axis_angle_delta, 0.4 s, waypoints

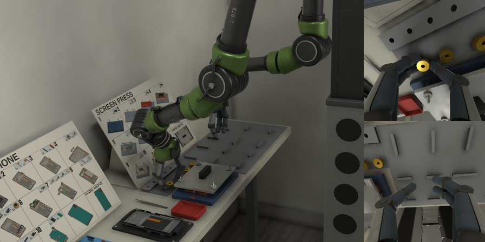R 399 -183 894, 0 0 -100, 2 -100 0, 32, tips 0 -25 145, 12 24 147, -12 24 146. L 441 105 823, 0 0 -100, -49 -87 0, 17, tips 0 17 145, 12 -16 147, -12 -18 147. Base. Camera -354 1346 1599, 47 -80 -36, -87 -48 -8

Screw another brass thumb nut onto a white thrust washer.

right position: 0.0 0.0 0.0; rotation: 0.26 -0.32 -0.91 0.4; gripper: 3.2; thumb: 0.0 0.0 0.0; index: 0.0 0.0 0.0; middle: 0.0 0.0 0.0
left position: -0.6 0.2 5.0; rotation: 0.00 0.00 1.00 9.6; gripper: 0.2; thumb: 0.0 -0.8 -0.3; index: 0.0 0.6 -0.2; middle: 0.0 0.8 -0.3
base: 0.1 0.0 0.0
